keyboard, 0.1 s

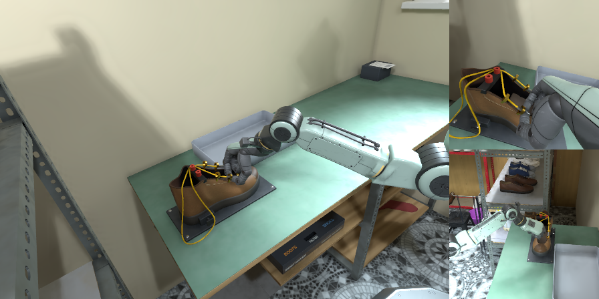R -45 528 631, -36 91 -20, -45 2 89, 0, tips 22 43 127, 25 66 130, 8 52 86, -13 48 76. Base. Camera 622, -7 55 84, 99 13 0

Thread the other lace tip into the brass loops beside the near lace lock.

> d1 w2 q1 l1 index 0 -1 0 middle 0 0 -1
